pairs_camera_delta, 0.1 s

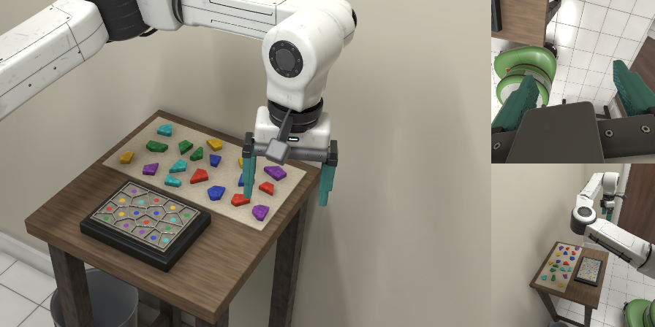R 57 37 895, -4 78 63, 99 10 -5, 94. Base. Camera 836, 4 -78 -63

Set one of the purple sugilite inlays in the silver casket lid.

position x=+0 y=+0 z=-1 rotation rx=+0.1 ry=+0.0 rz=+0.0 | base forward=+7 left=+1 turn_left=+0.2
